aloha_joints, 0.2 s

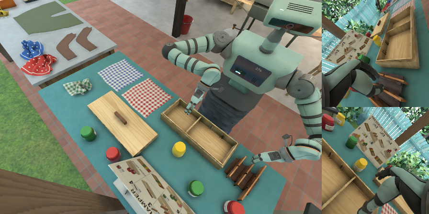R joints 78 54 -57 130 93 -121 126, 456 -104 980, 0 0 -100, 100 0 0, 81, tips 13 -10 103, 18 89 104, 3 90 105. L joints 17 56 5 123 100 -98 24, 435 297 914, 0 0 -100, -77 64 0, 19, tips 13 -25 103, 18 -55 105, 4 -58 105. Torso joints 218. Base. Camera 934 40 1646, -44 -33 -83, -68 73 7
[0.304, 0.970, 0.083, 2.146, 1.742, -1.711, 0.413, 0.24, 0.013, -0.025, 0.103, 0.018, -0.055, 0.105, 0.004, -0.058, 0.105, 1.357, 0.936, -0.991, 2.262, 1.631, -2.112, 2.208, 1.00, 0.013, -0.010, 0.103, 0.018, 0.089, 0.104, 0.003, 0.090, 0.105, 0.218, 0.000, 0.000, 0.000]

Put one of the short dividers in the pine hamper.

[0.357, 0.946, 0.045, 2.061, 1.820, -1.729, 0.245, 0.28, 0.012, -0.020, 0.104, 0.018, -0.059, 0.106, 0.004, -0.059, 0.106, 1.356, 0.936, -0.991, 2.261, 1.629, -2.111, 2.207, 1.00, 0.013, -0.010, 0.103, 0.018, 0.089, 0.104, 0.003, 0.090, 0.105, 0.218, 0.000, 0.000, 0.000]
